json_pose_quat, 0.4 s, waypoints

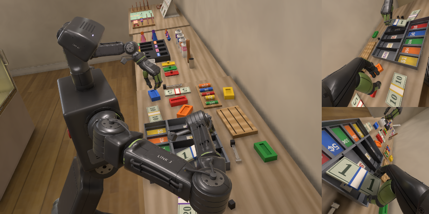R 401 -126 119, 32 -9 -94, 28 96 0, 59, tips 15 11 124, 24 85 125, 7 85 125, -10 43 56, -22 42 50. L 355 338 182, 0 -1 -100, -63 78 0, 16, tips 15 -31 124, 24 -63 125, 6 -63 125, -10 -41 66, -21 -39 60. Base. Camera -1 -879 847, 25 81 -53, 92 -37 -12
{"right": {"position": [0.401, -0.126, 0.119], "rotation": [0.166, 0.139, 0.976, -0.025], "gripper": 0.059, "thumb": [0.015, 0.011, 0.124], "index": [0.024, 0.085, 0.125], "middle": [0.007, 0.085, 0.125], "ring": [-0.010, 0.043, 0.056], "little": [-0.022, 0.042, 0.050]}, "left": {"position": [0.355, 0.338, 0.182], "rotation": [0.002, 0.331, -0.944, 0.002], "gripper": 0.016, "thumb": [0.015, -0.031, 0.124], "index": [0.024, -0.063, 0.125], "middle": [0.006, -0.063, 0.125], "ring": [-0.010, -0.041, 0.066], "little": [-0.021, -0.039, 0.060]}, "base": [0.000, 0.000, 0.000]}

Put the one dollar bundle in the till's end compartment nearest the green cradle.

{"right": {"position": [0.400, -0.125, 0.076], "rotation": [0.150, 0.147, 0.977, -0.022], "gripper": 0.044, "thumb": [0.019, 0.060, 0.108], "index": [0.021, 0.054, 0.119], "middle": [0.006, 0.062, 0.119], "ring": [-0.010, 0.044, 0.056]}, "left": {"thumb": [0.014, -0.031, 0.124]}}
